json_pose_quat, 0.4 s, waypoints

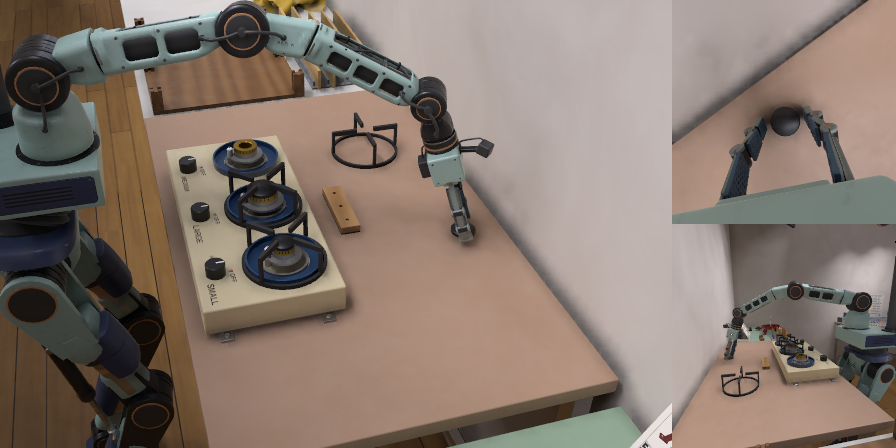R 775 -191 29, 30 -10 -95, -33 -94 0, 65. Base. Camera 181 -1383 966, 22 78 -59, 96 -26 0
{"arm": {"position": [0.775, -0.191, 0.029], "rotation": [0.025, 0.973, -0.166, 0.158], "gripper": 0.065}, "base": [0.000, 0.000, 0.000]}

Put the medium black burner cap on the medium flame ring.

{"arm": {"position": [0.775, -0.191, 0.030], "gripper": 0.025}}
